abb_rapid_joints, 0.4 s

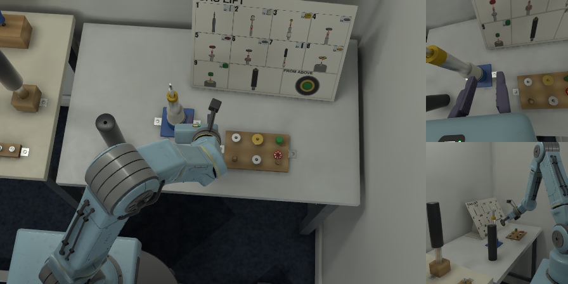R joints 46 25 0 129 95 47 19, 478 -265 162, 80 6 -60, 8 -100 0, 36. Torso joints 411. Camera -12 -324 1415, 32 3 -95, 8 -100 0
MoveAbsJ [46.0,25.3,-0.3,129.0,95.3,47.0,19.0], vmax, fine, tool0;
g_MoveTo 36.2;
Set_torso [410.8];

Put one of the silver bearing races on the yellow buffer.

MoveAbsJ [50.7,34.1,-5.2,127.3,104.7,51.7,8.4], vmax, fine, tool0;
